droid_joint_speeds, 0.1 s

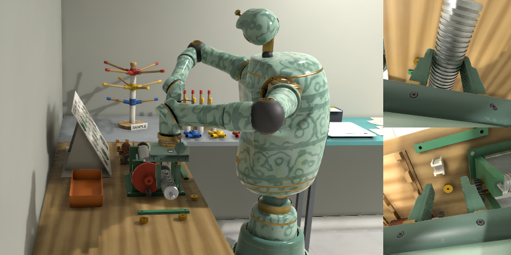R joints 119 51 -127 127 -113 77 -135, 388 -227 143, 0 1 -100, -10 99 1, 42. L joints 104 73 -103 113 119 -99 -15, 428 371 170, 0 -1 -100, 100 10 0, 41. Torso joints 312. Base. Camera 504 1817 708, -9 -97 -25, -100 8 5

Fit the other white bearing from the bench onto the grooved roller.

[-0.60, 0.10, 0.00, -0.22, -0.44, -0.25, 0.03, 0.62, -0.03, 0.00, -0.01, -0.01, -0.03, 0.03, -0.02, 0.75, 0.009, 0.000, 0.000, 0.00]
